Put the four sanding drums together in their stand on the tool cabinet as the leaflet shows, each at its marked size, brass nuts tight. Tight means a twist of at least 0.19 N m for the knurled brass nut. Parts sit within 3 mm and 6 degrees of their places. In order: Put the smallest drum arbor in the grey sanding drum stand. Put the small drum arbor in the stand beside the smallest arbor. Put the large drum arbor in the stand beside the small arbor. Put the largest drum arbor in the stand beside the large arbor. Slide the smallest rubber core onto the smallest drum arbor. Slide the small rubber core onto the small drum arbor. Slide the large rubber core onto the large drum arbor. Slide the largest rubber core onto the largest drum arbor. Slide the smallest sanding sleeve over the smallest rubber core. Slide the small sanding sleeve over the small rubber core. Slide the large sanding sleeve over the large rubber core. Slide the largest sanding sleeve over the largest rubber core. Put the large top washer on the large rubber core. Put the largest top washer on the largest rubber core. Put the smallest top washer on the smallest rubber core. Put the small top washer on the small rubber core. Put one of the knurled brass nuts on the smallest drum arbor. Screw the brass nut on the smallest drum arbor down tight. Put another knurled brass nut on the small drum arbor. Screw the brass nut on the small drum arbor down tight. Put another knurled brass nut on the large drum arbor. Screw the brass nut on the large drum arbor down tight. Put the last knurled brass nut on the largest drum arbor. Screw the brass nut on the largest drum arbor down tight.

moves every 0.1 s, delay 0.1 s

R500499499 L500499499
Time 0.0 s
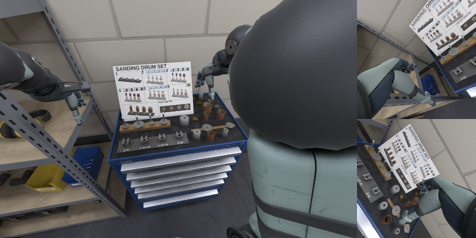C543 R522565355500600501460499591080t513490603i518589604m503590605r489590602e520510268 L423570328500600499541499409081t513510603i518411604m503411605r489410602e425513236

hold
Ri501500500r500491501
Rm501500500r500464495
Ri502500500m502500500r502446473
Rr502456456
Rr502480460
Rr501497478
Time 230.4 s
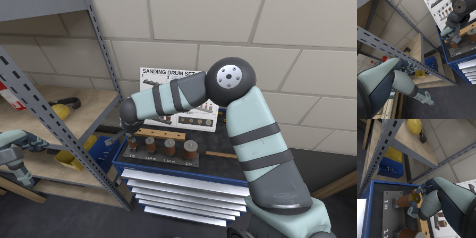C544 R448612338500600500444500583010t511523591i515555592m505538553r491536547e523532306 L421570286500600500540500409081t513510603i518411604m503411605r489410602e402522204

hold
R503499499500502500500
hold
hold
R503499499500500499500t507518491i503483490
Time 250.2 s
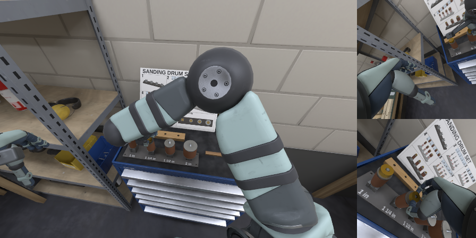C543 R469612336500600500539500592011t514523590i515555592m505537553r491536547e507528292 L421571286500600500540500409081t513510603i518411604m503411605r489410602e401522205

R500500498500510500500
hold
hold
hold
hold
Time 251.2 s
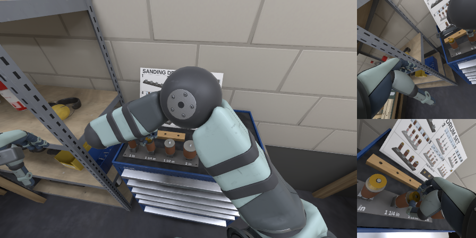C543 R469612336500600501554499584012t514522591i515556592m505537553r491536547e505530291 L421571286500600500540500409081t513510603i518411604m503411605r489410602e401523204

R501499500499458501500t500498500i500501500
R502499500500450501500t499495500i500504500
R503499499500449501500t500496500i500505500
R502499500500449501500t500498500i500503500m500500502r500499502
R501499500500449501500i499501500m500500505r500499504
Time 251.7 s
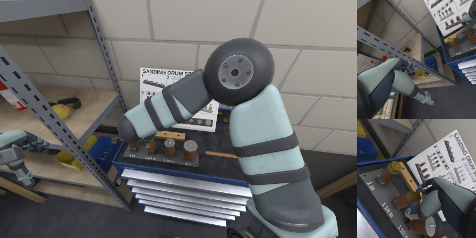C543 R469612336501600500475500597019t514517591i515561592m505537553r491536547e530521298 L421571286500600500540500409081t513510603i518411604m503411605r489410602e401523205

R501499500500449501500r501498505
R501500500500449500500m500500505r501499505
R501500501499449500500m500500504r500500505
R501500501499449500500m500499504
R501500500500449501500
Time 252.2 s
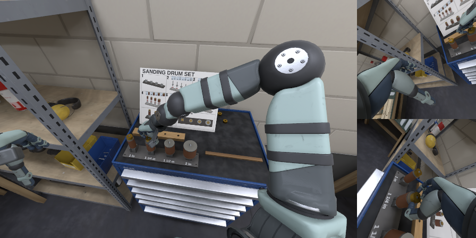C543 R469612335501600500410500543019t514518591i514561592m505537560r492534553e549526307 L420571286500600500540500409081t513510603i518411604m503411605r489410602e401523204

R501500500500449501500m500500501r500500501
R500499500499449500500
R500500499499449500500
R500500499500449501500
R501500499500449500500
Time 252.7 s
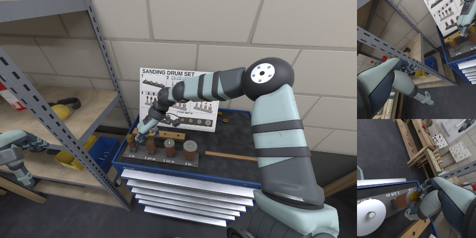C543 R469612336500600500414500449019t514518591i514561592m505537562r492534556e544535314 L420571286500600500540500409081t513510603i518411604m503411605r489410602e401522204

R501499498500449500500
R501500498500449500500
R501500498500449500500
R501500498499453500500
R501499498499471500500
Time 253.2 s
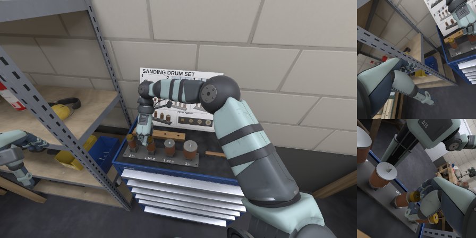C544 R469612336499600501504501400019t514518591i514561592m505537562r492534556e518548314 L421571286500600500540500409081t513510603i518411604m503411605r489410602e401522204

hold
hold
R503500499
hold
hold
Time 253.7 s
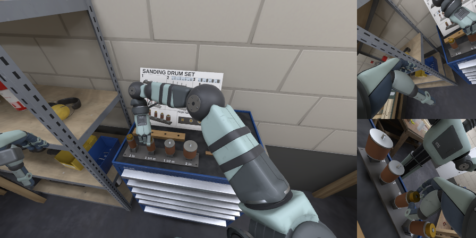C543 R469612335500600500520500402019t514518591i514561592m505537562r492534556e516549314 L421571286500600500540500409081t513510603i518411604m503411605r489410602e401522204

Rt500504500i500496500
R501500498t500505500i500495500
Ri501495500
R502499499i501495500
Ri501495500
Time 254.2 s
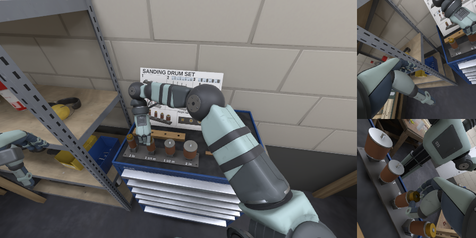C543 R469612335500600500520500402013t514521591i514557592m505537562r492534556e516549314 L421571286500600500540500409081t513510603i518411604m503411605r489410602e401523204

Rt500500499i500496498r500500499
Rt501505497i501494496m500500497r500500497
R502500500501503500500t501509496i502491495
R502499500501521500500
R502499499500541500500t501510497i502489496m500500497r500500498
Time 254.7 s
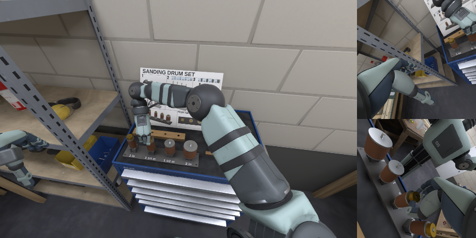C543 R469612335500600501514501401011t514522590i515555591m506537559r492534553e519548314 L421571286500600500540500409081t513510603i518411604m503411605r489410602e401523204

R503499500500550500500r500500498
R503499500500551500500m500500497r500500498
R502499499500552500500t502510496m500500497r500500498e544482499
R502500499500552499500
R502500499500551499500m500500498r500501498
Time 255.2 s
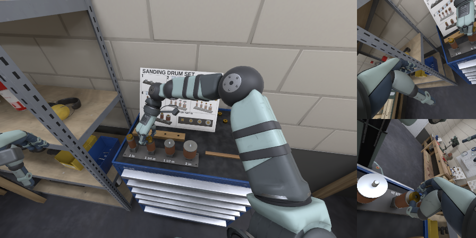C543 R469612336500600500435500424010t513522591i516554592m506537556r492534550e537538315 L421571286500600500540500409081t513510603i518411604m503411605r489410602e401523204

R502500499500551500500
R502500498501551500500
R502500498501551499500m500501499r500501498e512487489
R502500498500552499500
R501500498500552500500
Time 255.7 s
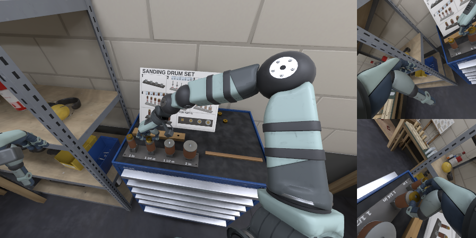C543 R469612336500600500401500511010t514523591i516554592m506537554r492535548e551530310 L420570286500600500540500409081t513510603i518411604m503411605r489410602e401522204

R501500498501552500500
R501500498501551499500
R500500498500551499500
R500500498500552499500
R500500498501552499500
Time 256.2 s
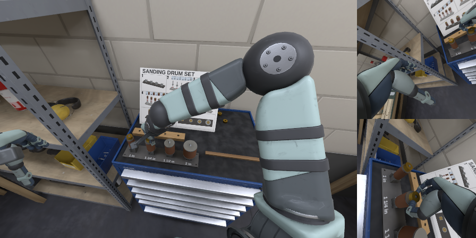C543 R469612336500600500454500589011t514523591i516554592m506538553r492536547e534521300 L420570286500600500540500409081t513510603i518411604m503411605r489410602e401522204

R500500498501552499500
R500500498500552500500e450521489
R500500498500549500500
R500500498500531500500
hold
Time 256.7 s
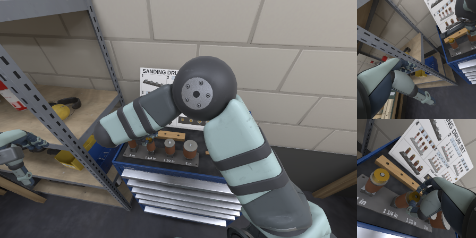C543 R469612336500600500546500589011t514523591i516554592m506538553r492536547e508528291 L421570287500600500540500409081t513510603i518411604m503411605r489410602e401522205

hold
Rt502508497i501492497
R501500498500498500500t500503499i500497499
Rt499500500i500501500
R501500499499496500500t499499500
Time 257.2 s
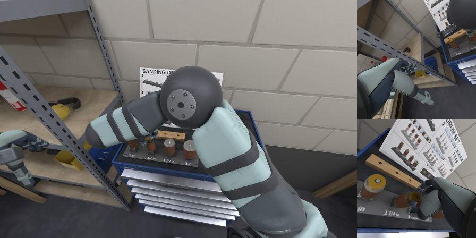C543 R469612336500600501554499584011t514523591i516555592m506538553r492536547e505529290 L421570286500600500540500409081t513510603i518411604m503411605r489410602e401522204

R501499500499478500500t500498500
R502499500500459500500t500498500i500501500
R503499499500451501500t500496500i500502499
R502499499500449501500t499495500i499506499m500499503r500499502
R502499500500449501500t500497500m500499506r500499504
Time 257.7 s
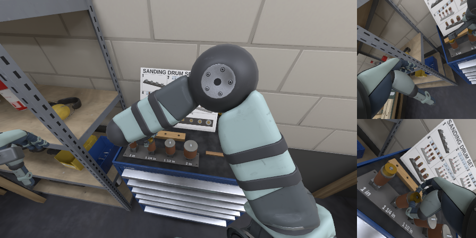C543 R469612336501600500504500600015t514520591i515557592m506538553r492536547e519523293 L421570286500600500540500409081t513510603i518411604m503411605r489410602e402522205

R501500500500449500500m500499506r500499504e555503525
R501500500500449500500i499500500m500500505r500499505
R501500500499449501500m500500504r500499505
R501500500499449501500
R501500500500449500500
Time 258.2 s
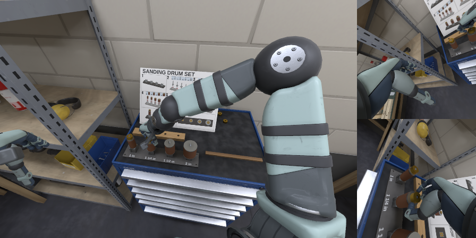C543 R469612335500600500420500560020t514517591i514562591m506537561r492534553e546525305 L420571286500600500540500409081t513510603i518411604m503411605r489410602e401523204

R501499500500448500500
R500499500499448500500
R500500500499449501500
R500500500500449501500
R501500499500449500500
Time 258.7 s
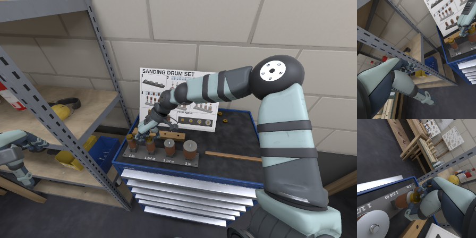C543 R469612336500600500406500467019t514517591i514561591m506537562r492534555e547534313 L420571286500600500540500409081t513510603i518411604m503411605r489410602e401523204

R501500498500449500500
R500500498499449500500
R500500498499449500500
R501500498500449500500
R502500498500453500500
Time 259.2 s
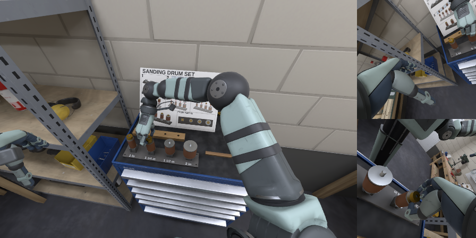C544 R468612336500600500475500403019t514517591i514561591m506537562r492534555e526544315 L421571286500600500540500409081t513510603i518411604m503411605r489410602e401522204

R501499498500471500500
hold
R503499499
hold
hold
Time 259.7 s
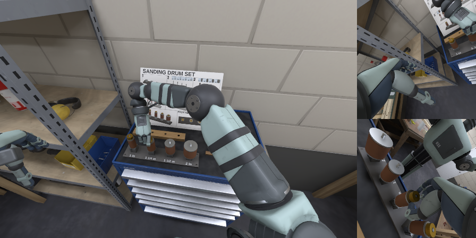C543 R469612335500600500520500402019t514517591i514561591m506537562r492534555e516549314 L421571286500600500540500409081t513510603i518411604m503411605r489410602e401522204

hold
Rt500504500i500497500
R502499498500500500500t501505500i501495500
hold
R502500499i501495500
